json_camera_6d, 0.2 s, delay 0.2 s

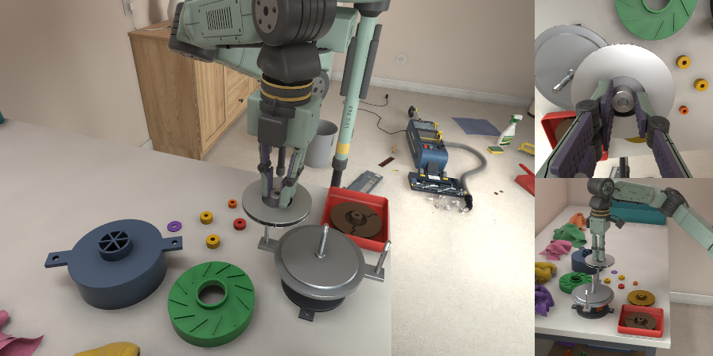R 16 15 488, -5 80 60, -91 -28 30, 21. Base. Camera 489, 4 -80 -59
{"arm": {"position": [0.016, 0.015, 0.488], "rotation": [-0.413, 0.532, -0.739, -0.909, -0.285, 0.303], "gripper": 0.021}, "base": [0.000, 0.000, 0.000]}

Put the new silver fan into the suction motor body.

{"arm": {"position": [0.087, 0.036, 0.468], "rotation": [-0.361, 0.542, -0.759, -0.932, -0.246, 0.267], "gripper": 0.014}, "base": [0.000, 0.000, 0.000]}
